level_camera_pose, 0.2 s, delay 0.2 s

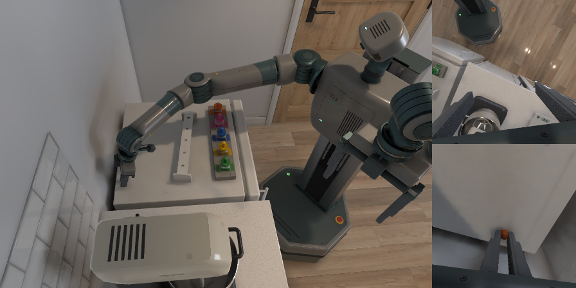R -332 1072 625, -27 96 -8, 26 -1 -97, 14. L 323 589 323, 0 100 0, 64 0 -77, 128. Base. Camera 1940, 3 79 61, 100 -3 0
R417768406473596492526499403014 L581647331500600500564500423128 B500500500

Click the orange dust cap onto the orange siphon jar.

R417765407473596492526499403007
